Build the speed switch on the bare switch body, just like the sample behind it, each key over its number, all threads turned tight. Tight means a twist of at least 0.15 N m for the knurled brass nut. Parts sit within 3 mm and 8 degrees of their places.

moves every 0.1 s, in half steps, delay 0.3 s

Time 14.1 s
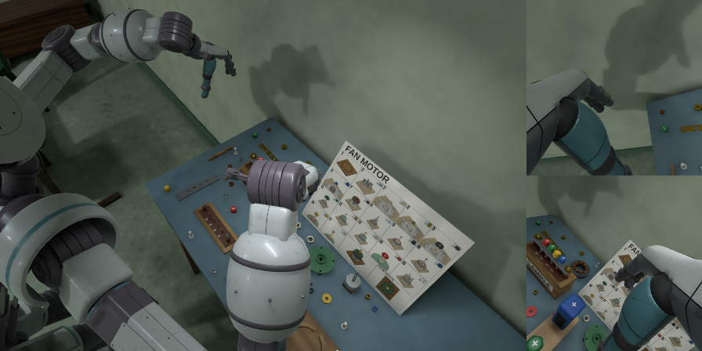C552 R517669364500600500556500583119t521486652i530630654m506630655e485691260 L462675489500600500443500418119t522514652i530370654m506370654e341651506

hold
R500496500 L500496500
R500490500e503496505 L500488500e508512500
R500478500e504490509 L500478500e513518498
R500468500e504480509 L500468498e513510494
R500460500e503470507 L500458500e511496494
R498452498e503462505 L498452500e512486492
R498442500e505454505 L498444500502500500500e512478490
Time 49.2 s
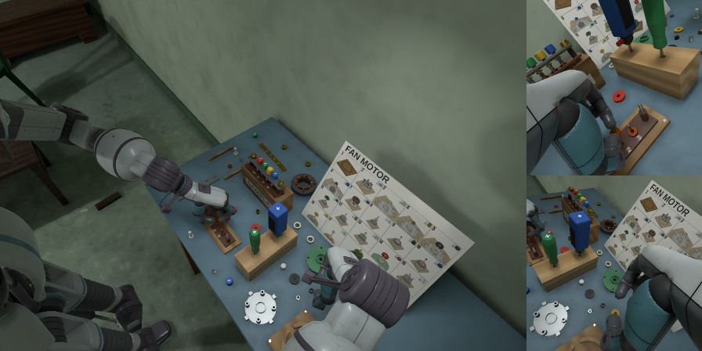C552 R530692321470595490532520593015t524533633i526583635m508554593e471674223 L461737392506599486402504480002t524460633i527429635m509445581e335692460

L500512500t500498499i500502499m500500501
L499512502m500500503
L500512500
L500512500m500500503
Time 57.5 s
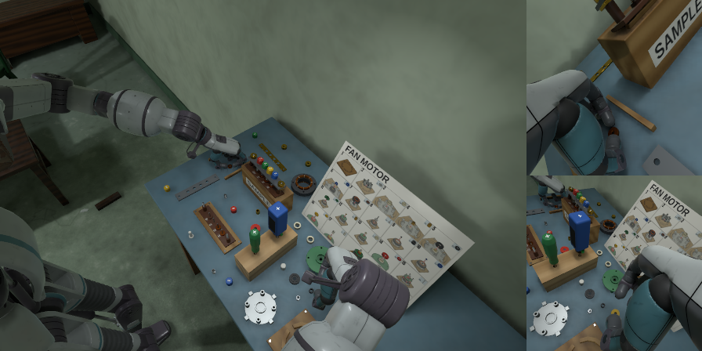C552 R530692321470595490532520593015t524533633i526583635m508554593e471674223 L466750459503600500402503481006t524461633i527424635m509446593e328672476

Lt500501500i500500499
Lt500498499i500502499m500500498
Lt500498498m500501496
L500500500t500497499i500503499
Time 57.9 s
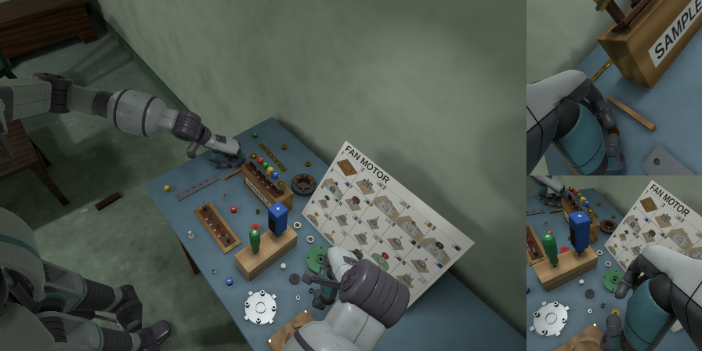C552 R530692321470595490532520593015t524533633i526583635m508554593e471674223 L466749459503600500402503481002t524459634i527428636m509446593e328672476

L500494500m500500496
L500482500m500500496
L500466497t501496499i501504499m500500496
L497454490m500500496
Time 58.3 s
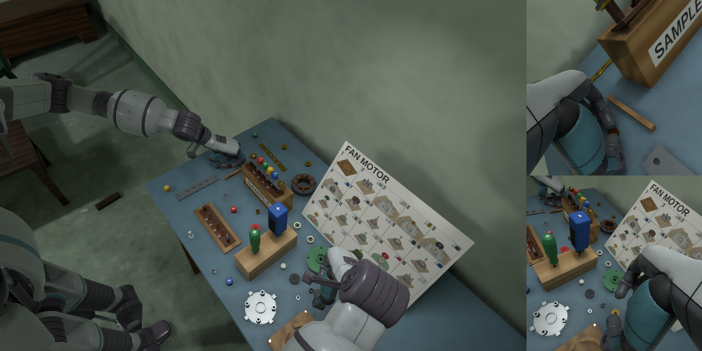C552 R530692321470595490532520593015t524533633i526583635m508554593e471674223 L466750459503600500402503481002t524459633i527428635m509446589e328672476

L490448480
L481446464500498500500t500496498m500499497
L472454443
L464464423500496500500
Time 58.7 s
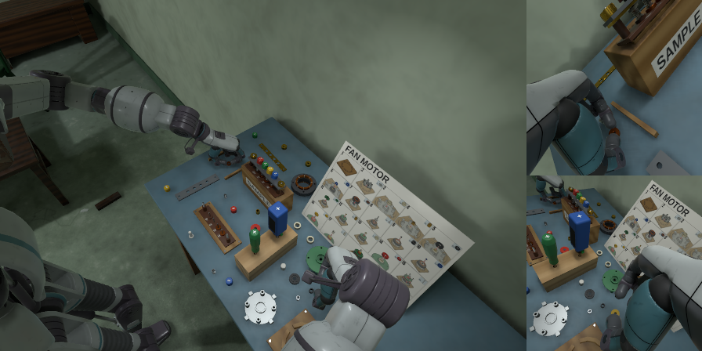C552 R530692321470595490532520593015t524533633i526583635m508554593e471674223 L466742458503600501402503481002t525459633i527428636m509446584e327670477

L462474412
L465480404500496500500e492518487
L472484401500496500500
L481488400499496502500
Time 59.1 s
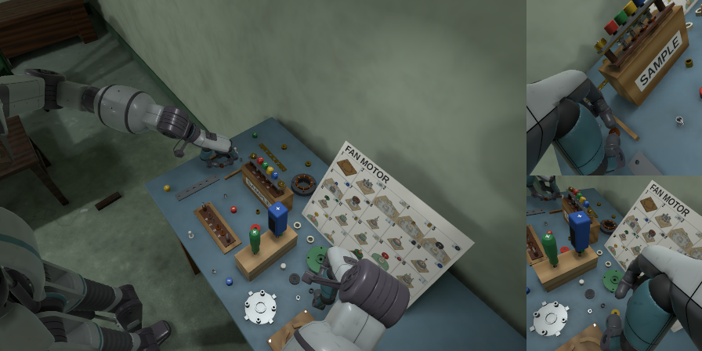C552 R530692321470595490532520593015t524533633i526583635m508554593e471674223 L460734446504600501402504479002t524459633i527428636m509445582e323669478

L490492397500496503500
L498496396502496501500
L504502395500496500500e546560457
L509512401e548560453
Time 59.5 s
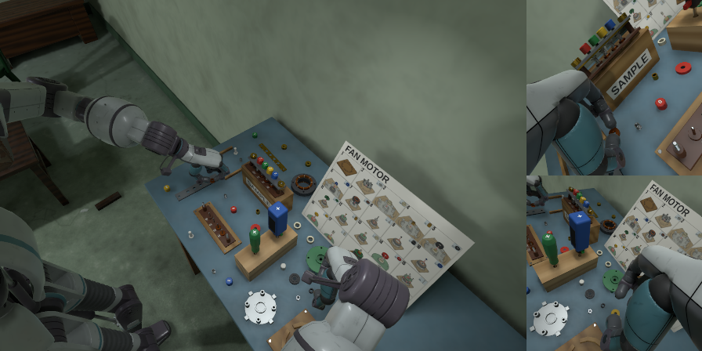C552 R530692321470595490532520593015t524533633i526583635m508554593e471674223 L454730426504600501403504476002t524459633i527428636m509445582e322674474

L512524415500498500500e544556453
L510530431502498501500e534550456
L509526453502498501500e523534467
L505520472
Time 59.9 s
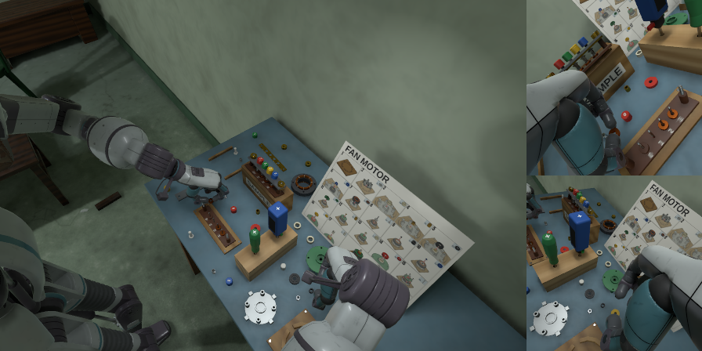C552 R530692321470595490532520593015t524533633i526583635m508554593e471674223 L455731406504600501404504474002t524459633i527428636m509445582e330686466

L502512487
hold
L500500500498500499500
hold
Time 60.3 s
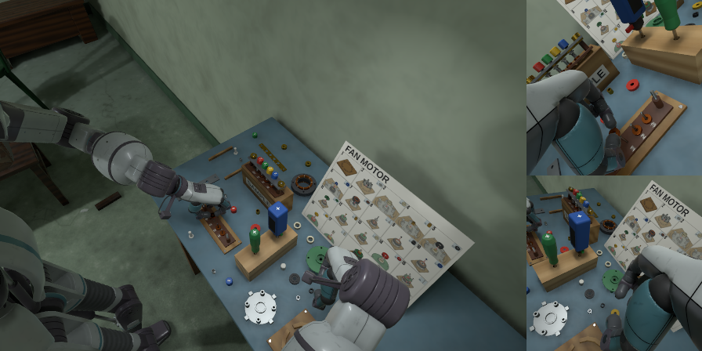C552 R530692321470595490532520593015t524533633i526583635m508554593e471673223 L457736397503600502404504473002t524459633i527428636m509445582e336694458

hold
hold
L500500500496500499500
L499502502490500497500
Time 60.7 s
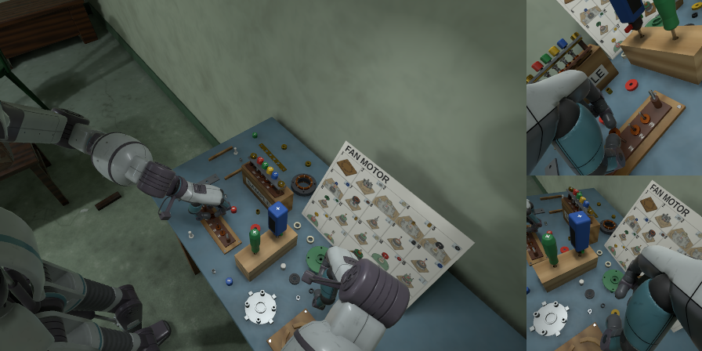C552 R530692321470595490532520593015t524533633i526583635m508554593e471674223 L457736397504600501404504473002t524459633i527428636m509445582e335694458

L499504502485500497500
L498504503483500496500
L500506503488500496500
L500508503
L500510500
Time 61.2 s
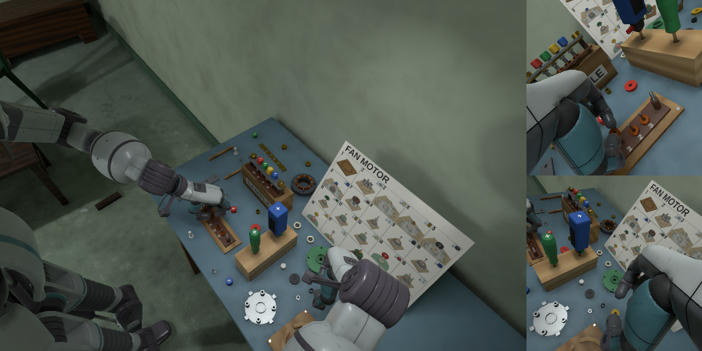C552 R530692321470595490532520593015t524533633i526583635m508554593e471674223 L457737397505600494404503472002t524459633i527428636m509445582e332693459

L500512500
L500512500
L500512500
L500512500
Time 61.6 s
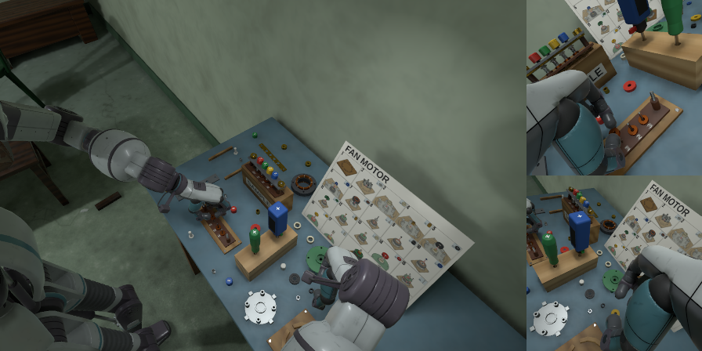C552 R530692321470595490532520593015t524533633i526583635m508554593e471674223 L457738397506599490404503472002t524459633i527428636m509445582e330692459

L500512500
L500510500t501497499i500504498m500500499
L500510500
L500512500
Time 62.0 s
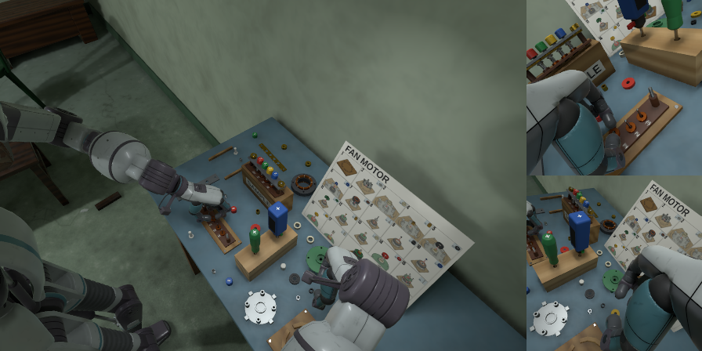C552 R530692321470595490532520593015t524533633i526583635m508554593e471674223 L457741397506599490404503472002t524459633i527428636m509445582e330693459

L500512500
L500512500
L500512500
L498512499
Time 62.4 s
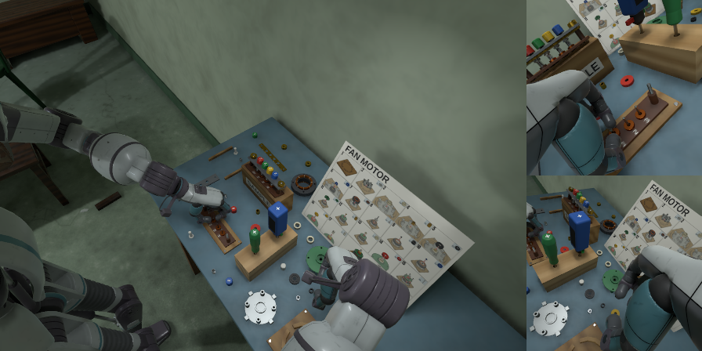C552 R530692321470595490532520593015t524533633i526583635m508554593e471674223 L457743397506599490404503472002t525459634i527428636m509445581e329693458

L498510499
L500508500
L500500500
hold
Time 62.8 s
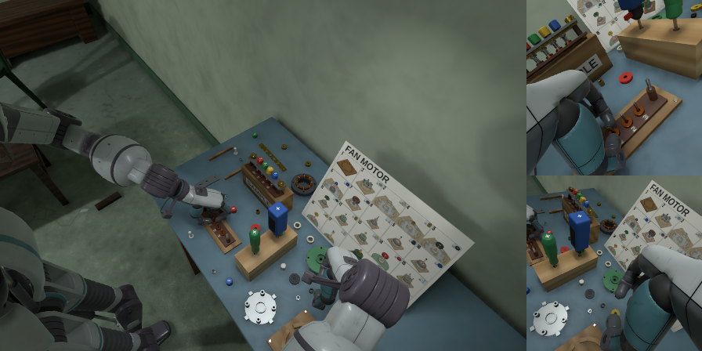C552 R530692321470595490532520593015t524533633i526583635m508554593e471674223 L457745397506599490404503472002t525459634i527428636m509445581e329694457

hold
hold
hold
hold
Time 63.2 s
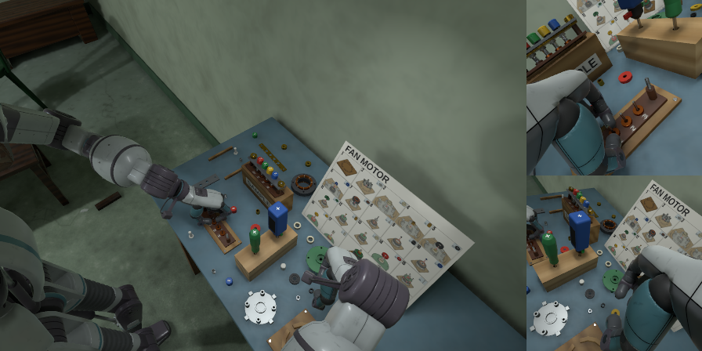C552 R530692321470595490532520593015t524533633i526583635m508554593e471674223 L457746397506599490404503472002t525459634i527428636m509445581e329694457

Li500503498
Lt500499499i500501499
Lt500501500i500499500
hold
Lt500502500i500499500
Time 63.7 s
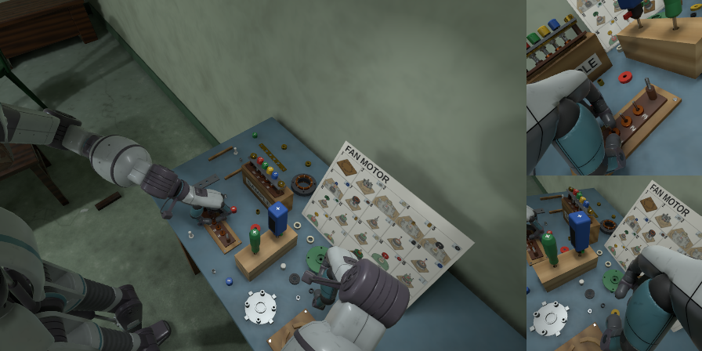C552 R530692321470595490532520593015t524533633i526583635m508554593e471674223 L457746397506599490404503472002t525459634i527428635m509445581e329694457

Lt500503500i500496500m500500502
Lt500505500i499493500m500501507
Lt500503500m500501509
Lt499500500m500500508
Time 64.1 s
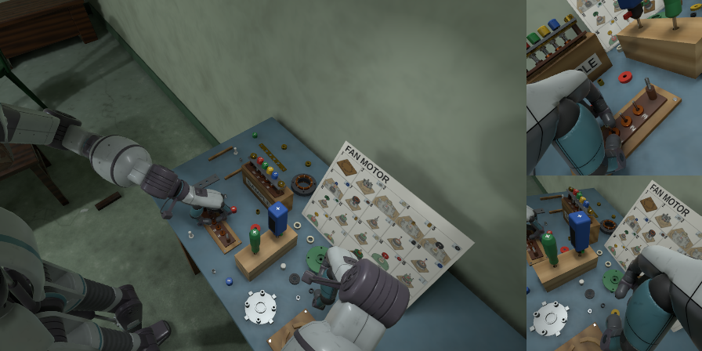C552 R530692321470595490532520593015t524533633i526583635m508554593e471674223 L457746397506599490404503472004t525461633i527427635m509445581e329694457

Lm500499505
hold
L501494498m500500502
L501486496
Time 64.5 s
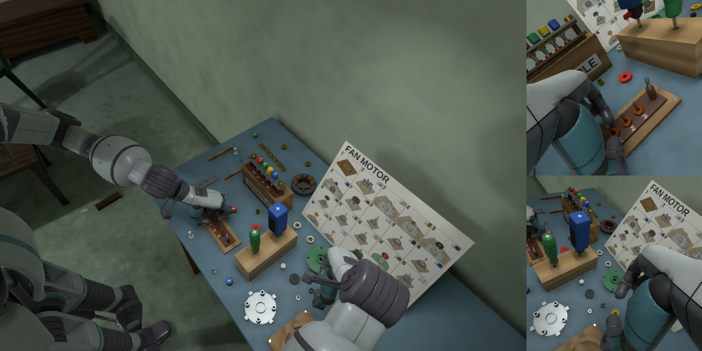C552 R530692321470595490532520593015t524533633i526583635m508554593e471674223 L457746397506599490404503472010t524463633i526421635m509446590e329694457

L500476493
L500470490
L501460478502502501500
L502450460503506502500
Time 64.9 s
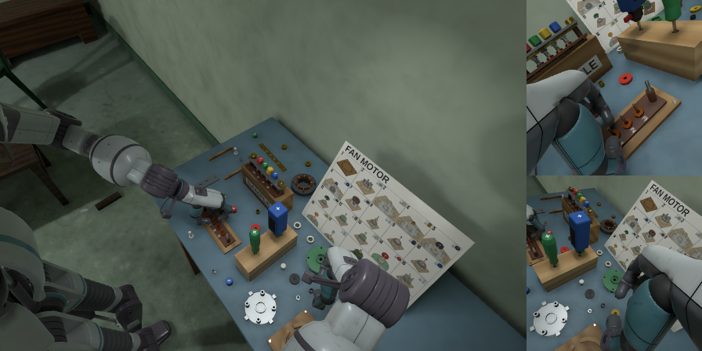C552 R530692321470595490532520593015t524533633i526583635m508554593e471674223 L457744396506599490404503472009t524463633i526421636m509446593e329694457

L500450434505508503500
L503458414507510505500e564528469
L502478398507512505500e569536456
L503496396508512503500e567540447
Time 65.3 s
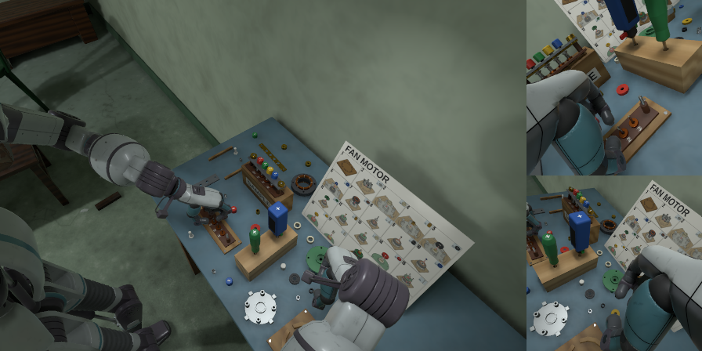C552 R530692321470595490532520593015t524533633i526583635m508554593e471674223 L457735391506599491403503475009t524463633i526420636m509446593e332695457

L500520397507512505500e557542440
L501532402507512505500e549538439
L501542420505510503500e534530446
L500550438505506503500e517522458
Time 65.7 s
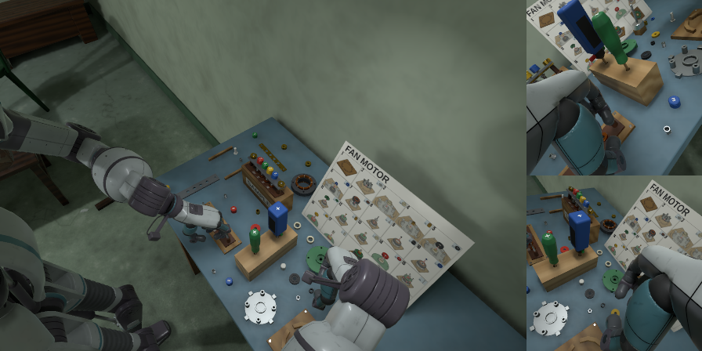C552 R530693321470595490532520593015t524533633i526583635m508554593e471674223 L457732371503600496402502482009t524462633i526420636m509446593e345702448

L498546462503504502500
L501532478
L500518490
L500508497
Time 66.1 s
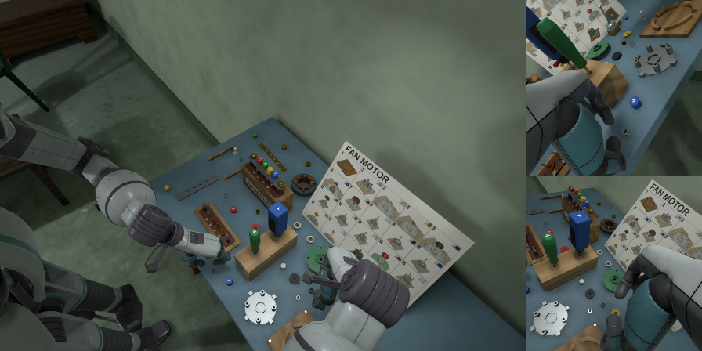C552 R530692321470595490532520593015t524533633i526583635m508554593e471674223 L456741356500600500401500488009t524462633i526420636m509446593e352709438

hold
hold
hold
L502500501i500501500
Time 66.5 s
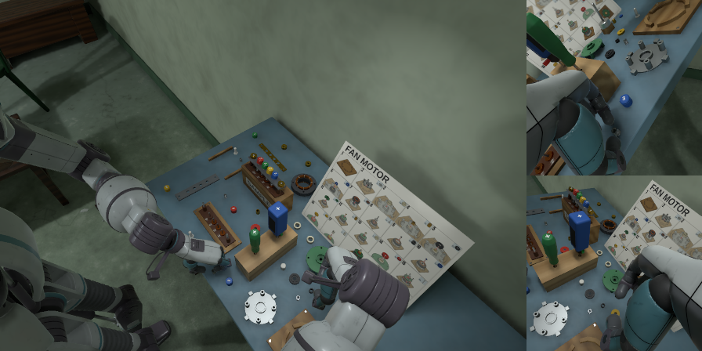C552 R530692321470595490532520593015t524533633i526583635m508554593e471674223 L457744354500600500401500489009t524462633i526420636m509446593e352710435

L504504501t501498499i501503499m500500498
L508506503t501500500i500501500m499500500
L509508504m500500501
L509508504
L508510503
L506510502t499500500
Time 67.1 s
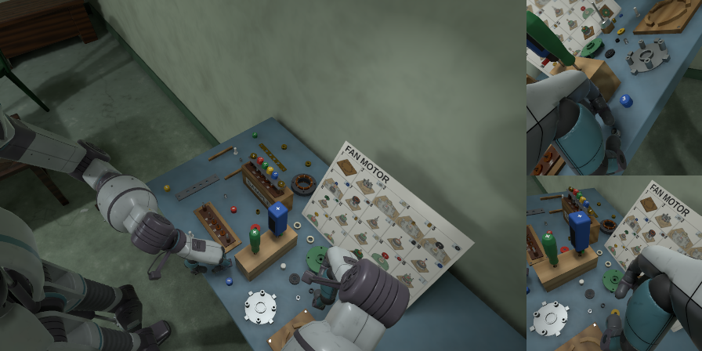C552 R530692321470595490532520593015t524533633i526583635m508554593e471674223 L457745354500600500401500489007t524462633i526422635m508446592e352710435

L503510502
L502510501
L502510501
L502512501
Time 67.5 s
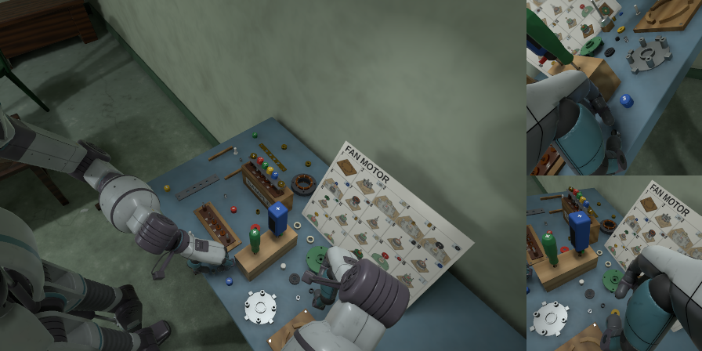C552 R530692321470595490532520593015t524533633i526583635m508554593e471674223 L459747355500600500401500489008t524462633i526422635m509446593e353710435

L500512500
L500512500
L500512500
L500500500
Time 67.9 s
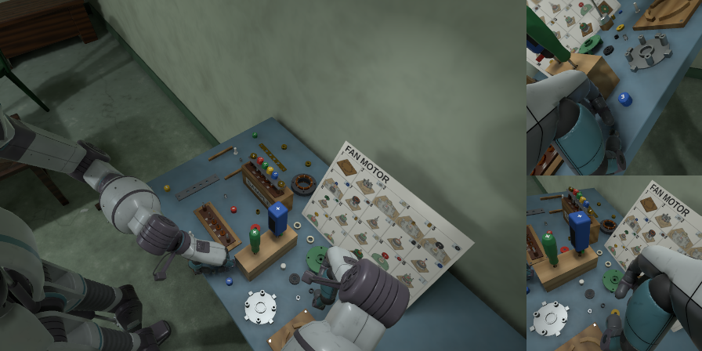C552 R530692321470595490532520593015t524533633i526583635m508554593e471674223 L459749355500600500401500489008t524462633i526422635m509446593e352710435

L498498499
hold
L500500500
hold
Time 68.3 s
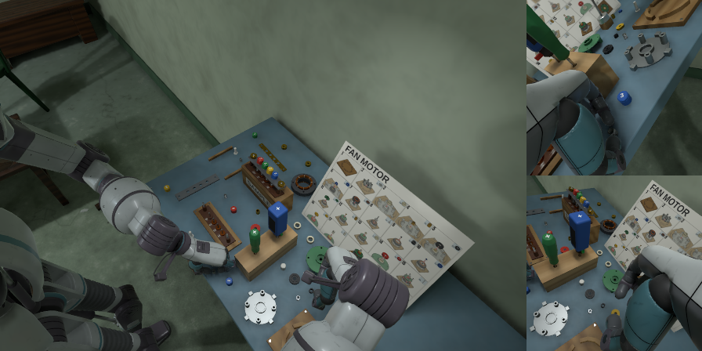C552 R530692321470595490532520593015t524533633i526583635m508554593e471674223 L459749355500600500401500489008t524462633i526422635m509446593e352710435

hold
Lt500498500i500502500
Lt500495500i500505500
L498500499
Li500505500
Lt500497500i500505500
Li500505500
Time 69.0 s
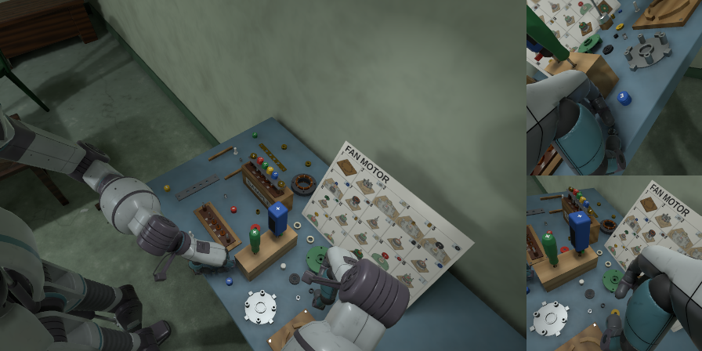C552 R530692321470595490532520593015t524533633i526583635m508554593e471674223 L459749355500600500401500489005t524460633i526424635m509446593e352710434

Lt500501500i500501500
Lt500500499i500501499m500500498
Li500500499m500500496
Lt501497499i501502499
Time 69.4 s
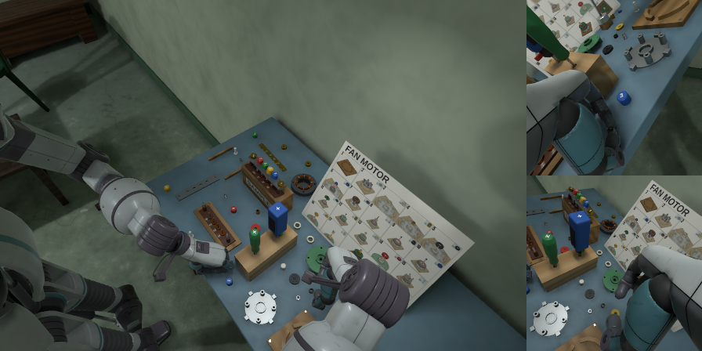C552 R530692321470595490532520593015t524533633i526583635m508554593e471674223 L459749355500600500401500489000t524457633i527429636m509446593e352710434

Lm500500496
hold
Lm500500498
hold
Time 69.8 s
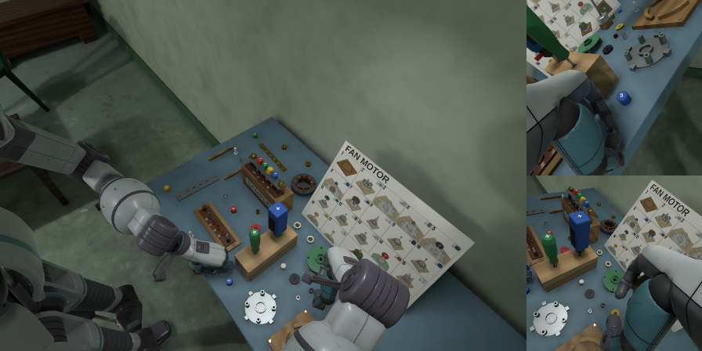C552 R530692321470595490532520593015t524533633i526583635m508554593e471674223 L459749355500600500401500489000t524457633i527429635m509446590e352710434

hold
L500492500
L500484500
L500470500
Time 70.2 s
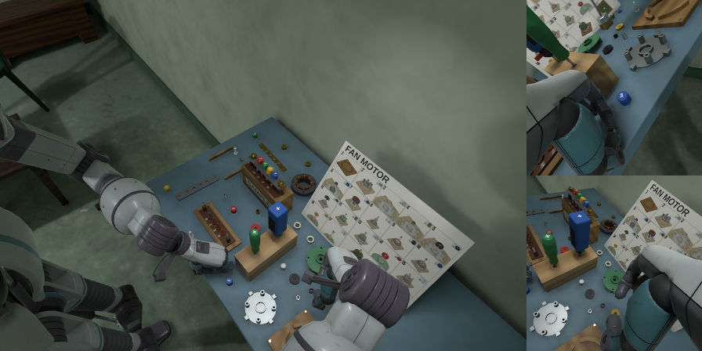C552 R530692321470595490532520593015t524533633i526583635m508554593e471674223 L459749355500600500401500489000t524457633i528429635m509446587e352710434

L500462503
L500448507
L500444517501496498500e514490515
L500448537501490498500
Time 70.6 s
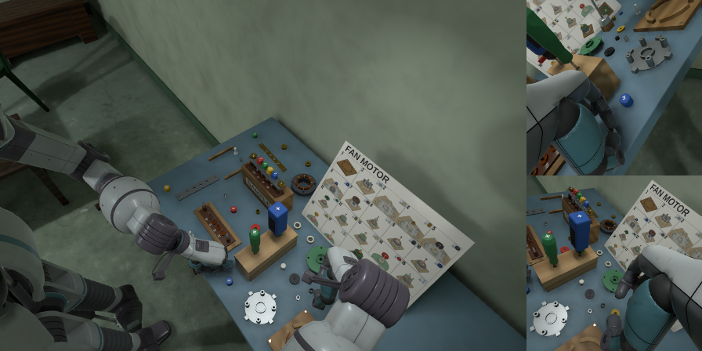C552 R530692321470595490532520593015t524533633i526583635m508554593e471674223 L459746355500600500401500489000t524457633i528429635m509446587e352710435

L503460558501484498500
L501468577501480498500
L500476589501476496500
L500490596502474494500e463480535
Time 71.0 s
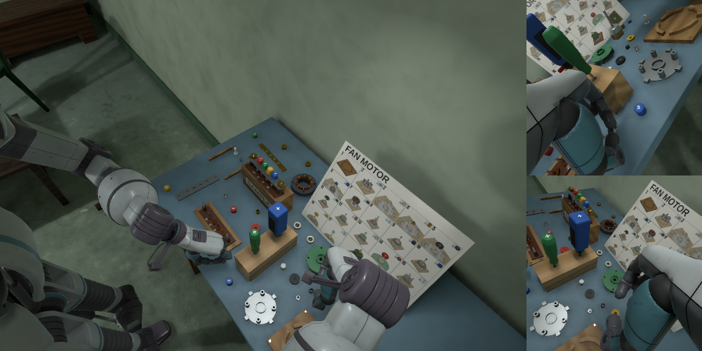C552 R530692321470595490532520593015t524533633i526583635m508554593e471674223 L459736359501600500401501486000t524457633i528429635m509446587e354708437

L501506594503474495500e461480534
L501520584502478497500
L501528567502482497500
L499528546502488497500
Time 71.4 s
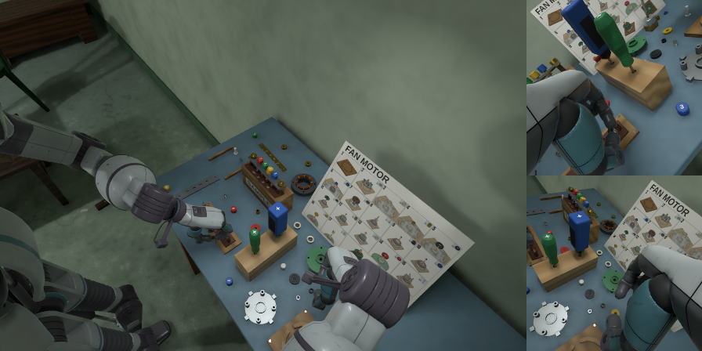C552 R530692321470595490532520593015t524533633i526583635m508554593e471674223 L460731376503600501405503470000t524457633i528429635m509446587e348705443

L500520527501492498500
L501510513
hold
L500500500503500500500
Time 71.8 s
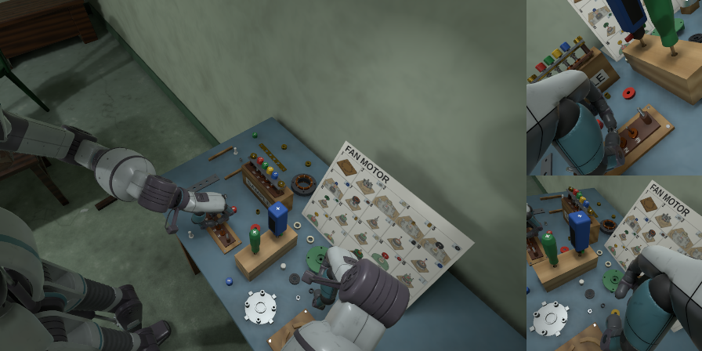C552 R530692321470595490532520593015t524533633i526583635m508554593e471674223 L460735390505600502409506458000t524457633i528429635m509446587e341703447

hold
hold
hold
L500502500
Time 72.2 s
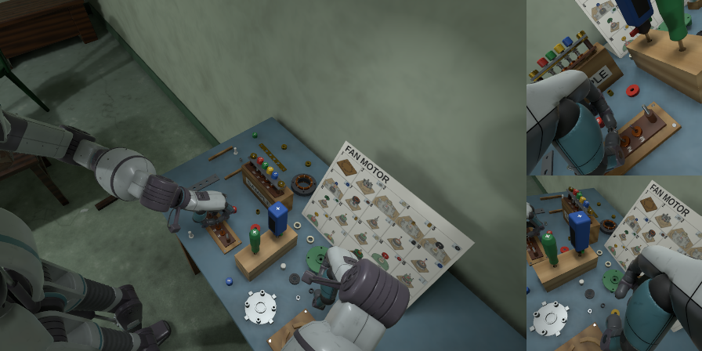C552 R530692321470595490532520593015t524533633i526583635m508554593e471673223 L460737392505600503410506457000t524457633i528429635m509446587e340703447

L500504500
L500506500
L500510500
L500512500
L498512499
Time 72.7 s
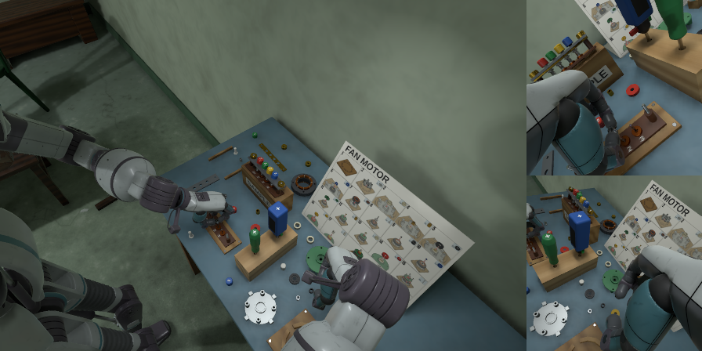C552 R530692321470595490532520593015t524533633i526583635m508554593e471673223 L460737392506600503410506457000t524457633i528429635m509446587e340703447

L500512500
L500512500
L500512500
L500512500
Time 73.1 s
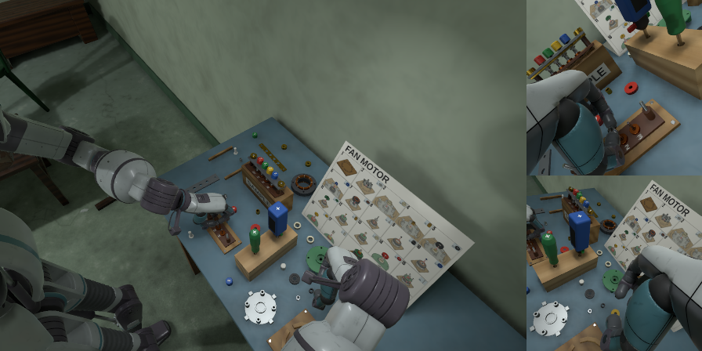C552 R530692321470595490532520593015t524533633i526583635m508554593e471673223 L460739392506600503410506457000t524457633i528429635m509446587e339703446

L499512502
L500512500
L500512500
L500512500e499498504
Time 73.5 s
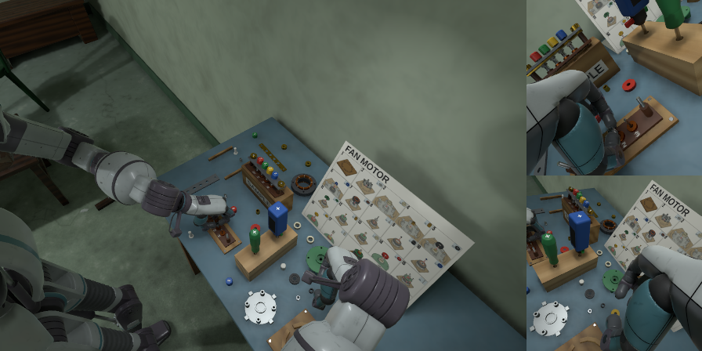C552 R530692321470595490532520593015t524533633i526583635m508554593e471673223 L460742392505600503410506457000t524457633i528429635m509446587e339704446

L500510500
hold
hold
hold
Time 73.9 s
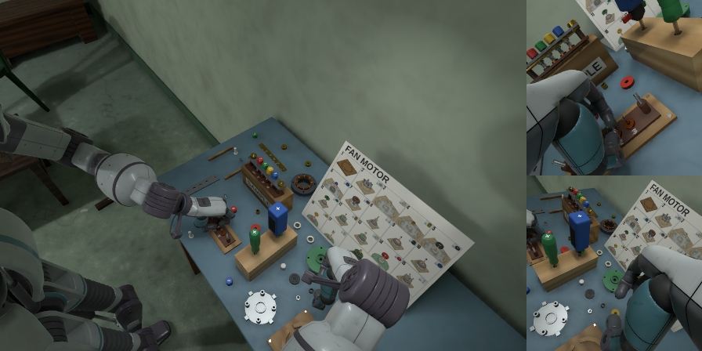C552 R530692321470595490532520593015t524533633i526583635m508554593e471674223 L460745392506600503410507457000t524457633i528429635m509446587e338704446

Li500502499
Lt500499500i500501500
Lt500501500i500499500
hold
Lt500501500i500499500
Lt500501500i500499500
Lt500502500i500498500
Lt500505500i499494500m500500501
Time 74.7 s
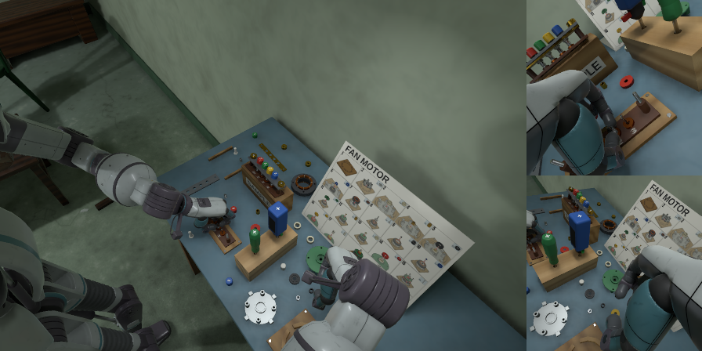C552 R530692321470595490532520593015t524533633i526583635m508554593e471673223 L460745392506600503410506457000t524457633i528428635m509446587e338704446

Lm500500503
Lt500502500m500500504
Lm500500504
L500496503
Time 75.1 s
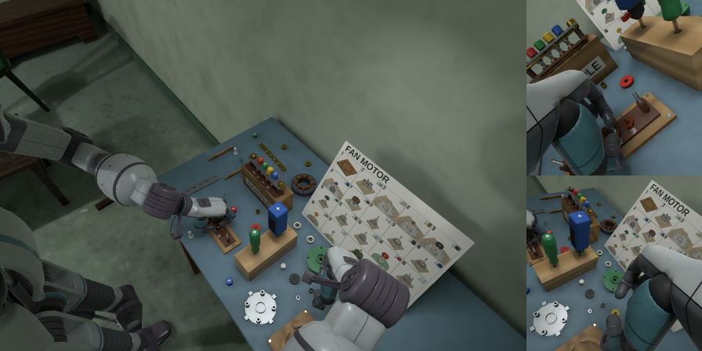C552 R530692321470595490532520593015t524533633i526583635m508554593e471673223 L460745392506600503410506457005t524460633i527424635m509446588e338704446

L500488503
L500478507500502500500m500500501
L500470510499504502500
L501460526499510502500
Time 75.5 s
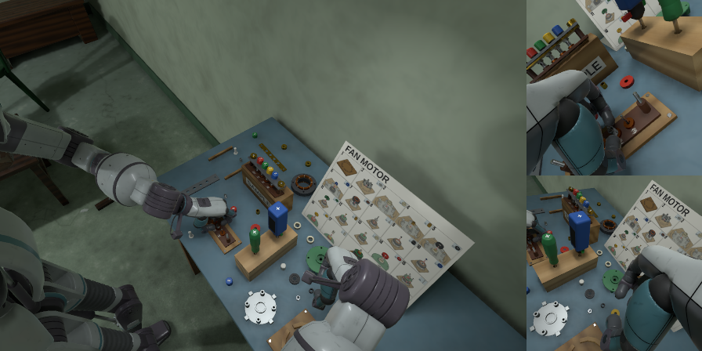C552 R530692321470595490532520593015t524533633i526583635m508554593e471673223 L460744392506600503410506457007t524461633i527422636m509446592e338704446

L503454544498516503500
L506456568498524503500
L506466585497532505500e479418588
L506488595498536506500e472412588
